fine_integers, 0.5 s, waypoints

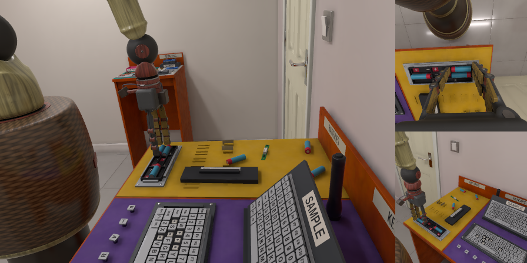R 397 -33 38, 0 0 -100, 41 91 0, 61. Camera 346 -828 394, 20 90 -39, 96 -25 -11
39659,-3315,3847,6563,30693,4,6122

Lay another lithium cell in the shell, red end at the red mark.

45005,-5474,6716,6845,30510,3,6619
